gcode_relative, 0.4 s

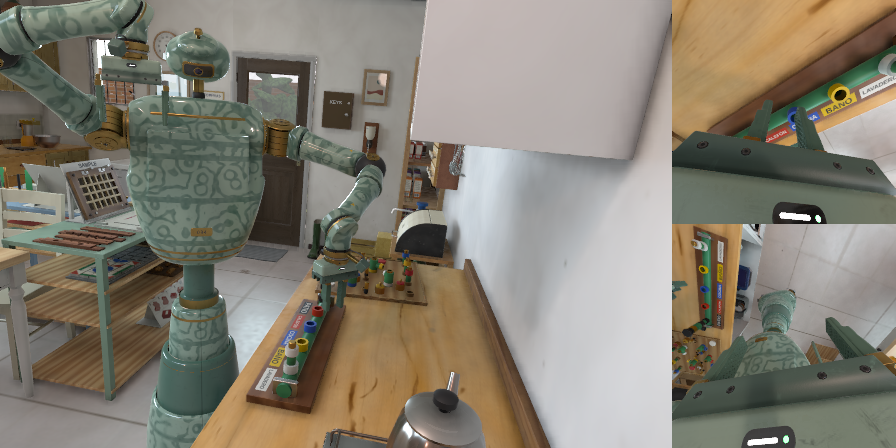R 316 -148 571, 0 0 -100, 0 -100 0, 110. L 434 306 143, 0 0 -100, 24 -97 0, 32. Base. Camera 1340 -70 619, -90 36 -26, 35 93 8

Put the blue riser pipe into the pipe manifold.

T2 G91 G1 X-63.6 Y72.0 Z-5.6
